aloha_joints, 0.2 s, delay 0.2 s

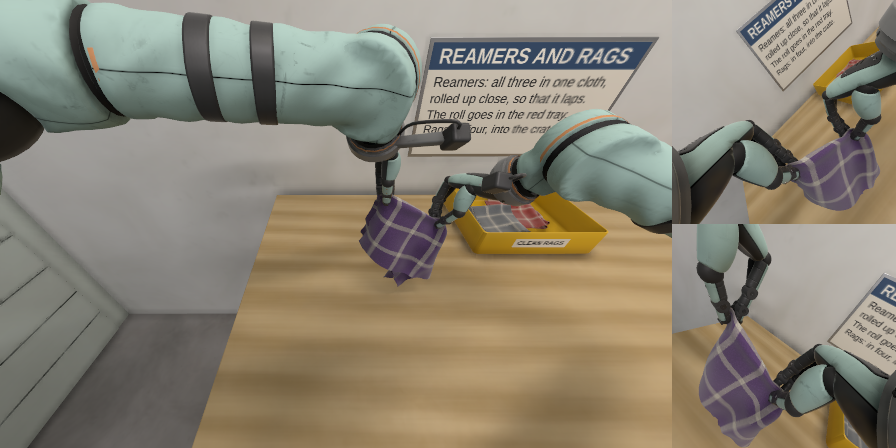R joints 73 77 -38 120 103 -82 84, 505 -177 225, 0 33 -94, 99 13 5, 4, tips 13 31 104, 18 45 106, 3 49 105. L joints 130 37 -87 93 110 -81 107, 505 -82 276, -1 -14 -99, -99 14 -1, 0, tips 13 -30 105, 19 -42 105, 3 -42 102. Torso joints 209. Base. Head 0 30. Camera 173 -1 490, 77 0 -64, 0 -100 0
[2.268, 0.647, -1.516, 1.622, 1.926, -1.416, 1.860, 0.00, 0.013, -0.030, 0.105, 0.019, -0.042, 0.105, 0.003, -0.042, 0.102, 1.269, 1.345, -0.668, 2.096, 1.790, -1.425, 1.470, 0.04, 0.013, 0.031, 0.104, 0.018, 0.045, 0.106, 0.003, 0.049, 0.105, 0.209, 0.000, 0.000, 0.000, 0.001, 0.522]

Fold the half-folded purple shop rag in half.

[2.276, 0.643, -1.510, 1.604, 1.943, -1.425, 1.848, 0.00, 0.017, -0.060, 0.090, 0.014, -0.021, 0.094, 0.004, -0.040, 0.101, 1.271, 1.356, -0.662, 2.093, 1.806, -1.426, 1.460, 0.39, 0.013, 0.018, 0.104, 0.018, 0.061, 0.105, 0.004, 0.061, 0.105, 0.209, 0.000, 0.000, 0.000, 0.001, 0.520]
